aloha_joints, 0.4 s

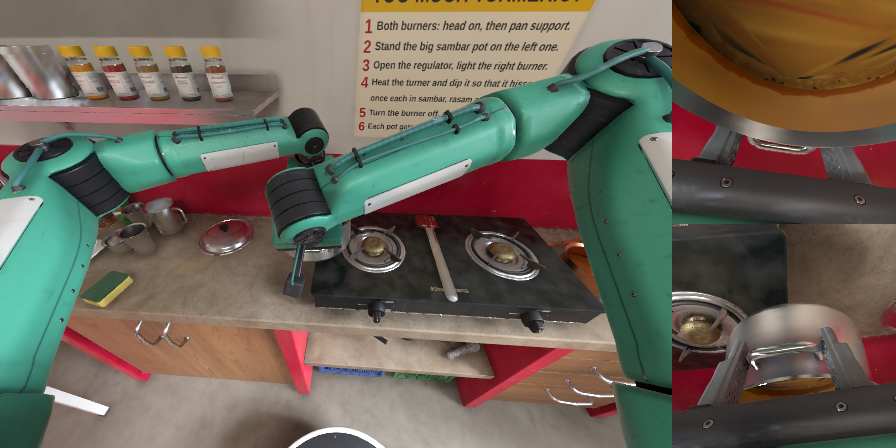R joints 118 12 -100 121 82 -81 107, 470 42 1023, 50 1 -87, -4 100 -1, 62. L joints 102 22 -94 89 79 -83 71, 692 52 1019, 39 2 -92, -5 100 0, 61. Torso joints 564. Base. Head -1 40. Camera 143 -1 1364, 76 -1 -65, -2 -100 0
[1.783, 0.380, -1.632, 1.551, 1.386, -1.452, 1.236, 0.56, 2.054, 0.207, -1.751, 2.104, 1.434, -1.420, 1.873, 0.56, 0.564, 0.000, 0.000, 0.000, -0.018, 0.699]

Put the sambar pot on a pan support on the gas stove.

[1.778, 0.170, -1.623, 1.349, 1.392, -1.457, 1.242, 0.47, 2.073, 0.450, -1.796, 2.226, 1.398, -1.386, 1.756, 0.47, 0.565, 0.000, 0.000, 0.000, -0.017, 0.698]
